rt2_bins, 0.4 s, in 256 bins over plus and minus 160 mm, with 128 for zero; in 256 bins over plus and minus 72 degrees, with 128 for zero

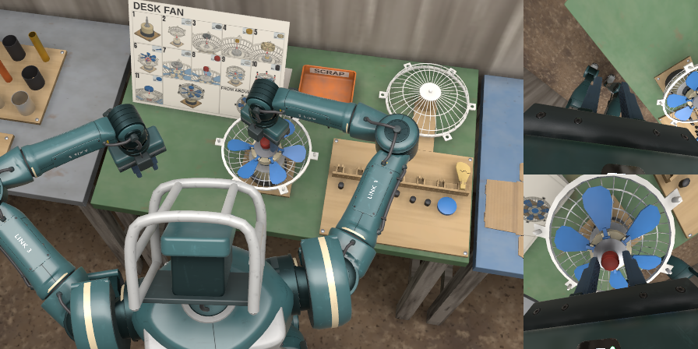R 469 -160 153, 1 0 -100, -74 -67 0, 38. L 406 125 228, 1 1 -100, 33 -94 0, 29. Base. Camera -296 -85 1574, 43 -3 -90, -15 -99 -4

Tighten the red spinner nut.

0 127 128 128 127 129 213 167 128 128 128 128 128 128 187 128 128 128
